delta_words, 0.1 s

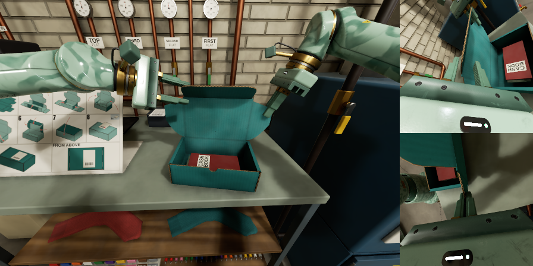R 199 132 376, -40 91 3, 8 0 100, 2. L -42 74 365, 87 29 40, -6 87 -50, 35. Base. Head 5 28. Camera 1155, 0 47 88, 100 0 0

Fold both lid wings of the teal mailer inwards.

R right 0 tipaway 0 close 2 L left 41 up 4 away 7 tipnear 8 ccw 1 tipleft 2 B500500500
